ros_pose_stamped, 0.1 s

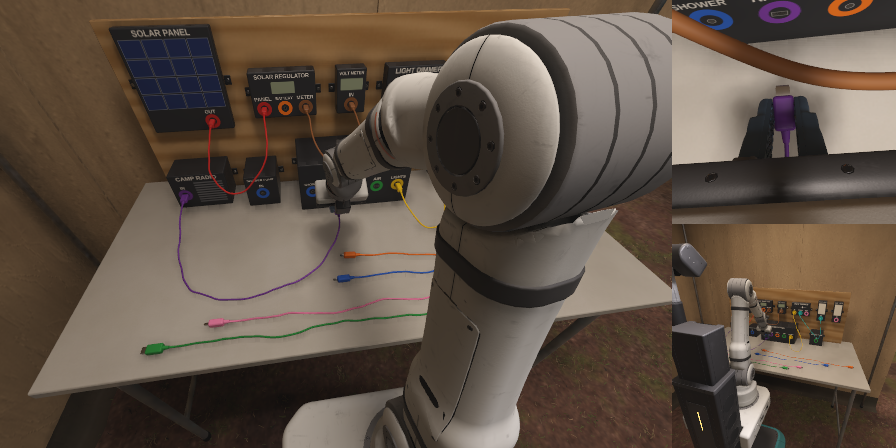R 549 57 76, 49 -1 -87, -1 -100 0, 17. Base. Head -8 44. Camera 5 138 550, 71 -10 -70, -14 -99 0
pose: {position: {x: 0.5494, y: 0.0565, z: 0.0762}, orientation: {x: 0.967, y: -0.004, z: 0.254, w: 0.002}}
gripper: {position: 0.0168}
base: {forward: 0.0000, left: 0.0000, turn_left: 0.000}
head: {pan: -0.141, tilt: 0.769}

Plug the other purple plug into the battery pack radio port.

pose: {position: {x: 0.5601, y: 0.0575, z: 0.0751}, orientation: {x: 0.967, y: 0.002, z: 0.255, w: 0.001}}
gripper: {position: 0.0000}
